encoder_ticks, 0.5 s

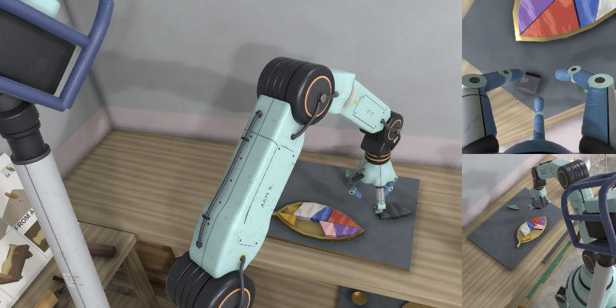R joints 35 33 95 6 45 -50, 423 -303 72, 0 -1 -100, 98 20 0, 60, tips 0 -38 139, 33 19 139, -33 19 139. Torso joints 272. Base. Camera -402 -207 900, 74 25 -62, 22 -97 -13
2441,2426,3130,2118,2559,1479,60,0,-38,139,33,19,139,-33,19,139,272,0,0,2048

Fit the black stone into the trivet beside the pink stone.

2487,2522,2996,2124,2600,1615,61,0,-38,139,33,19,139,-32,19,139,272,0,0,2048
